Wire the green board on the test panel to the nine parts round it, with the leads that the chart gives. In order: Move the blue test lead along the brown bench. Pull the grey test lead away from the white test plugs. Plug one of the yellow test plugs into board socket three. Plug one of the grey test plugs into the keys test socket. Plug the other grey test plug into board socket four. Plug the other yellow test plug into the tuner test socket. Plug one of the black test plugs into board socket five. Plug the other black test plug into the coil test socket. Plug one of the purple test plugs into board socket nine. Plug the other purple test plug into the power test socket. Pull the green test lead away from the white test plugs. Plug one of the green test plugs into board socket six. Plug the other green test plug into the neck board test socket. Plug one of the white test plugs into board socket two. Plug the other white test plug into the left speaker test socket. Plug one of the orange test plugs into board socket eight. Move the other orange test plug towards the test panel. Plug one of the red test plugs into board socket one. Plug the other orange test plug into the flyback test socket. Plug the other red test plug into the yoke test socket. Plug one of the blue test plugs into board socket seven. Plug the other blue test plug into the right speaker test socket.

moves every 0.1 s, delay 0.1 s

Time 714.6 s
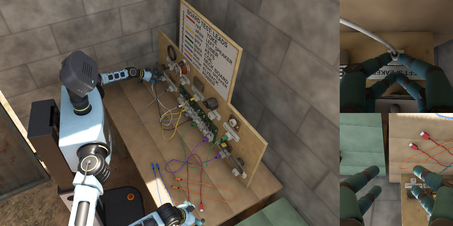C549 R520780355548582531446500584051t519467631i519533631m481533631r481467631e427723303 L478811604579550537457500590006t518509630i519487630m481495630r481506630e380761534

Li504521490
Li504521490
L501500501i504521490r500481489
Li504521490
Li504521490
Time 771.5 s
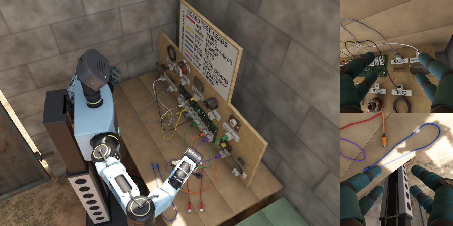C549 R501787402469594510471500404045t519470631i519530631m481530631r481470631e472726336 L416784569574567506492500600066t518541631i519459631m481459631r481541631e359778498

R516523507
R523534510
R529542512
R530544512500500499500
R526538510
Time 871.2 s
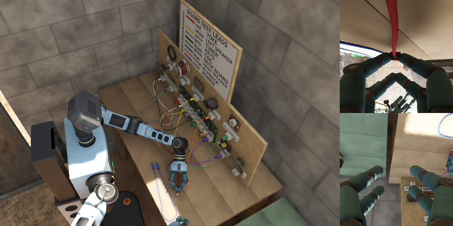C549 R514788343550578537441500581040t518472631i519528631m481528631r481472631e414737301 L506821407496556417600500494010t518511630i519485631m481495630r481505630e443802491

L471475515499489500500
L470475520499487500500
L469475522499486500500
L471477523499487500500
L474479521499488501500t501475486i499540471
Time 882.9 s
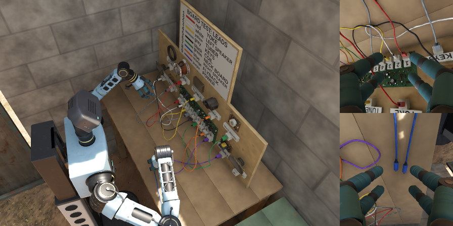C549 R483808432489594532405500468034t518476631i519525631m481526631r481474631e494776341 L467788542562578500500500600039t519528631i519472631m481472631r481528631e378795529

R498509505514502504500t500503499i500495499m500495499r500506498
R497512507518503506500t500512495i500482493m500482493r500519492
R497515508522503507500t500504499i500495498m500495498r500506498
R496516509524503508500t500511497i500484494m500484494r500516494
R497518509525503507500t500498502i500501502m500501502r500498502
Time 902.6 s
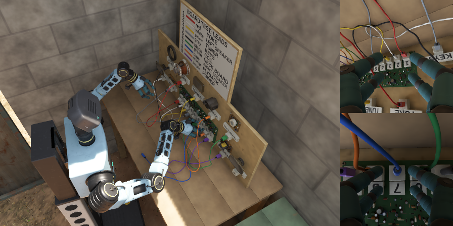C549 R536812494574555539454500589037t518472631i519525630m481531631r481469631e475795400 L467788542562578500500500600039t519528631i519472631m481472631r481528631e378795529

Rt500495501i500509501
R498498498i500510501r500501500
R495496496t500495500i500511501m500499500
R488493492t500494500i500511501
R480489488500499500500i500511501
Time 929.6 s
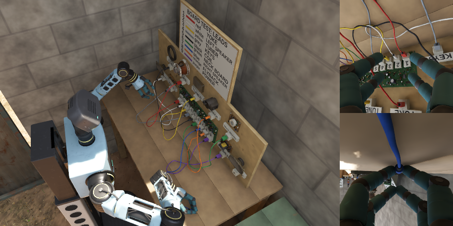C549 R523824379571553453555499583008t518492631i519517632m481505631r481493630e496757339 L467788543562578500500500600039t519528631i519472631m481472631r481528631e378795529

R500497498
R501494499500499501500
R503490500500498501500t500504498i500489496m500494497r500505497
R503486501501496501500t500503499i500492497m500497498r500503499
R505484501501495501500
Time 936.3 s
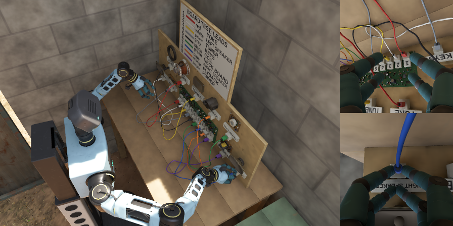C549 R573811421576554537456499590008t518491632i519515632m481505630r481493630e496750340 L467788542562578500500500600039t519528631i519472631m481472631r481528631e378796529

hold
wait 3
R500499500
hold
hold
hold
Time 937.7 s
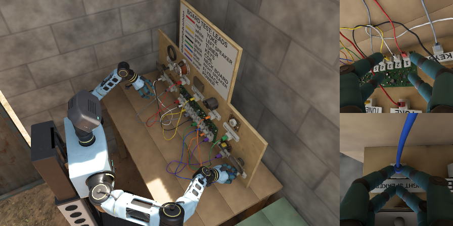C549 R574811421576554537456499590007t518491632i519515632m481505630r481493630e496750340 L467788542562578500500500600039t519528631i519472631m481472631r481528631e378796529

R501500500
hold
Rt500509496i500485494m500489495r500511495
Rt500511494i500482492m500487493r500513493
Rt500512494i500480491m500485492r500515492
Rt500513494i500478490m500483491r500517491
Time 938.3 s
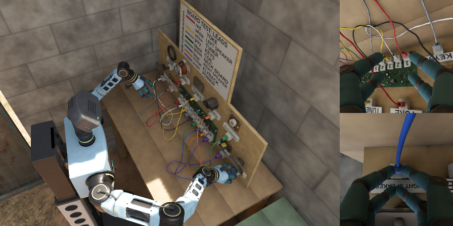C549 R574811421576554537456499590007t518492631i519515632m481505630r481493630e497750341 L467788542562578500500500600039t519528631i519472631m481472631r481528631e378796529

Rt500514493i500476489m500481489r500519490
Rt500515493i500475488r500520489
hold
R501500500
hold
hold
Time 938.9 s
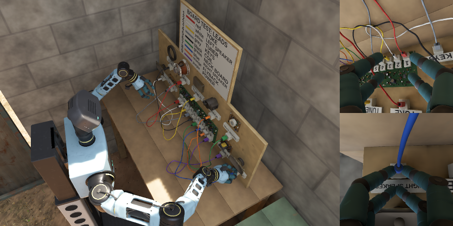C549 R574811421576554537456499590006t518493631i519515632m481504630r481494630e497750341 L467788542562578500500500600039t519528631i519472631m481472631r481528631e378796529

R502499500
hold
R502499500
R502500500
R503500501
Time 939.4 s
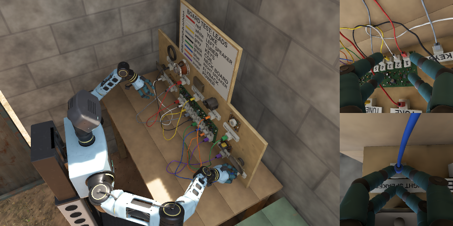C549 R574811422575554537456499590006t519493631i519515632m481504630r481494630e497750341 L467788542562578500500500600039t519528631i519472631m481472631r481528631e378796529

hold
R503500501
hold
R503500501
hold
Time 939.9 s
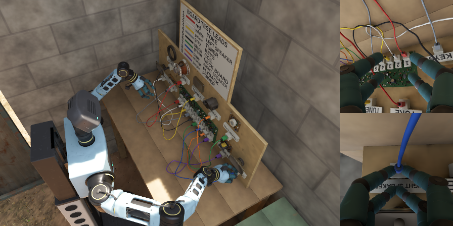C549 R575811422575554537456499590006t519493631i519515632m481504630r481494630e497750342 L467788542562578500500500600039t519528631i519472631m481472631r481528631e378795529

R503500500
hold
hold
R500500499t500511495i500481492m500485492r500515492
R498500498t500504499i500493498m500495498r500505498
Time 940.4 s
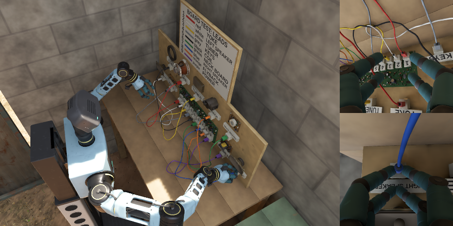C549 R575811422575554537456499590006t519493631i519515632m481504630r481494630e497750342 L467788542562578500500500600039t519528631i519472631m481472631r481528631e378795529

Rt500499500i500501500m500501500r500499500
Rt500497500i500503500m500503500r500497500
R497501499t500495500i500505500m500505500r500495500
R495502499500499500500t500491500i500507499m500510500r500492500
R494503499500498500500i500505499m500510500r500492500
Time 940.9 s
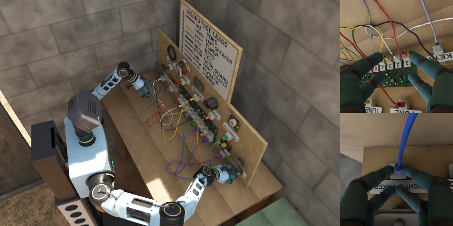C549 R574811422576554537456499590015t519488631i519519632m481508631r481490630e497750341 L467788542562578500500500600039t519528631i519472631m481472631r481528631e378796529

R494503499499497500500i500499499
R495502499t500499500i500496500
hold
Ri500497500r500499501
hold
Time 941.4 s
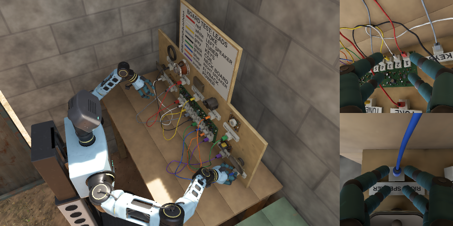C549 R573812422574554539454500589020t519482631i519518631m481517631r481483631e496751340 L467788542562578500500500600039t519528631i519472631m481472631r481528631e378796529

hold
R500499500500501500500t500505500i500495500m500496500r500505500
R500499500500502500500
R500499501500503500500t500505500i500495500r500506500
R500499500t500505500i500495500m500496501r500505500
Rt500501500i500499500m500496501r500505500
R499499499501501500500m500496501r500506500
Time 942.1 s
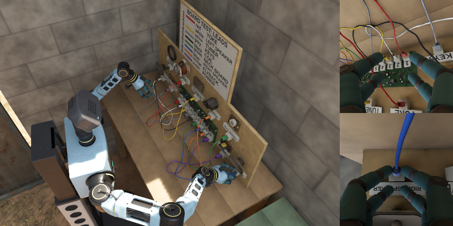C549 R573812422575554537456500590011t519487631i519514632m481513631r481488631e497751341 L467788542562578500500500600039t519528631i519472631m481472631r481528631e378796529

Rm500494500r500505500
Rm500494499r500505499
Rt500507497i500490496m500491496r500508496
Rt500517492i500474487m500478487r500522487
R500498499500499500500t500526485i500462475m500466474r500534474
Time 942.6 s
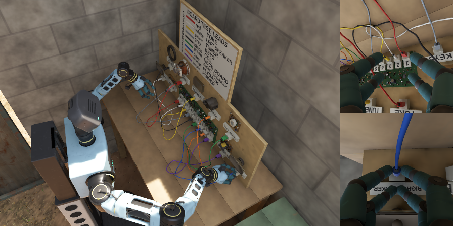C549 R573812422576554537456500590010t519488631i519514632m481507631r481494631e497751341 L467788542562578500500500600039t519528631i519472631m481472631r481528631e378796529

R500498498500498500500t500527483i500460470m500464470r500536470
R501497498500497500500i500460471
R502498498500497500500t500526484m500465471r500535471
R504498499t500525485
R506499501e502495507
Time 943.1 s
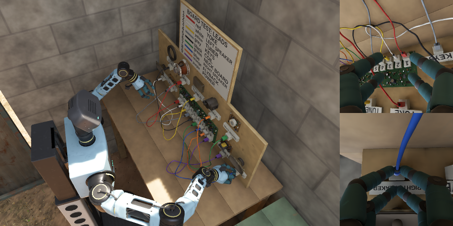C549 R573812422575554538455500589006t519490630i519512631m481505630r481496630e496750340 L467788542562578500500500600039t519528631i519472631m481472631r481528631e378796529

R509499503e503498509
R511500504e503498510
R511499503500501499500
R512500503
R508500502
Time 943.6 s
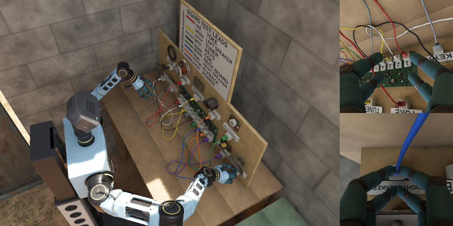C549 R575811422574555540453499588006t519490630i519512631m481505630r481496630e497749342 L467788542562578500500500600039t519528631i519472631m481472631r481528631e378795529

R507499503
R504499502
R500499500
R498499498
R496500498
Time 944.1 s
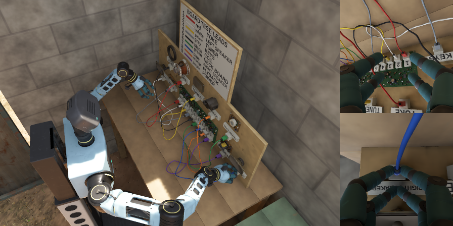C549 R575811422574555539453500588006t519490630i519512631m481505630r481496630e497749343 L467787542562578500500500600039t519528631i519472631m481472631r481528631e378795529

hold
R497499498
hold
hold
hold
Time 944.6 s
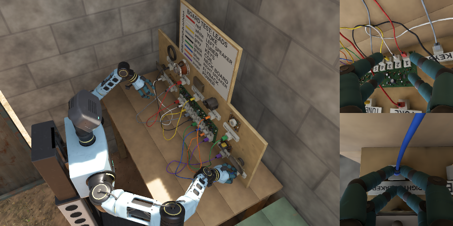C549 R574812422574554539454500589006t519490630i519512631m481505630r481496630e497750341 L468788543562578500500500600039t519528631i519472631m481472631r481528631e378796529

Rt500514493i500477488m500480488r500520488 L496498500500498500500t500505500i500495500m500495500r500505500
Rt500499500i500499500m500499500r500499500 L492496502500496500500
R497499498t500498500i500502500m500502500r500498500 L486494504500492500500
Rt500496500i500504500m500504500r500496500 L480491507500489500500t500502500
R495498497t500490500i500510499m500513500r500487500 L473489510500485500500e490501495
R492496495t500477501i500522499m500524501r500475501 L468487513500482501500i500499500e484496496
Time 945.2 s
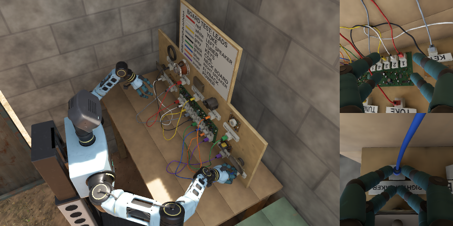C549 R574811422575554539454500589011t519488630i519515632m481508631r481493630e497750341 L465787544562578503495500600048t519532631i519468631m481468631r481532631e377796528

R484491491t500482501i500517500 L468487513500481501500e483494497
R476486487500499501500i500510499m500515500r500484500 L470488512500482501500e483492498
R467481483499497502500i500503500 L477490509500486501500e485492500
R460477479498495504500 L483493506500490501500e487492500
R453473477496491506500m500502500e473486458 L490495503e492494501
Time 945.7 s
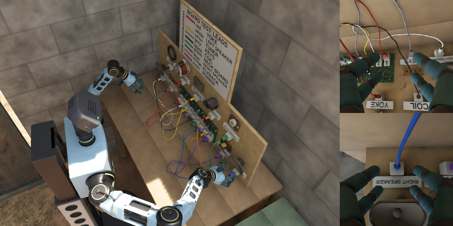C549 R567808419574555539453500588050t519467631i519533631m481531631r481469631e494747335 L453782549559579518471500596049t519533631i519467631m481467631r481532631e371795526

R448470476495487509500e468492454 Le495496501
R445468476493483510500e464494455
R443466477492481511500e463494460
R446468480492481511500e466497466
R451472483493483510500 L499500500
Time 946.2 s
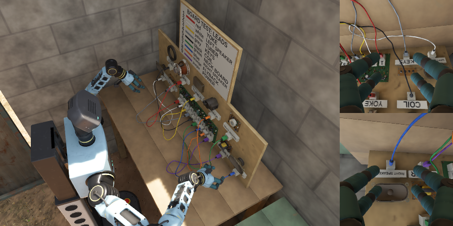C549 R548797410561565546440501580051t519467631i519534631m481533631r481467631e481743318 L451781550558579520466500594049t519533631i519467631m481467631r481532631e369794526

R461479488494486508500
R472485491495489506500
R483490495
hold
hold
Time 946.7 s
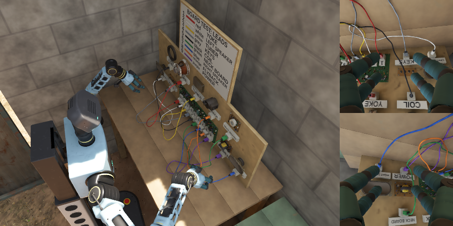C549 R533789405546574550427500568051t519467631i519534631m481533631r481467631e473744310 L451781550558579520466500594049t519533631i519467631m481467631r481532631e368794526

hold
hold
hold
hold
hold
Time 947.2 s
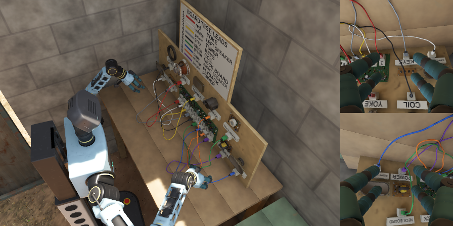C549 R533788405545574550426500567051t519467631i519534631m481533631r481467631e472744310 L451781550558579520466500594049t519533631i519467631m481467631r481532631e368794526

hold
hold
hold
hold
hold
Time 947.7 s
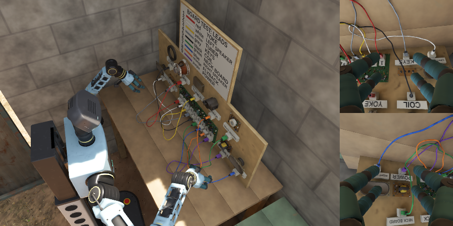C549 R533788405545574550426500567051t519467631i519534631m481533631r481467631e472744310 L451781550558579520466500594049t519533631i519467631m481467631r481532631e368794526

done
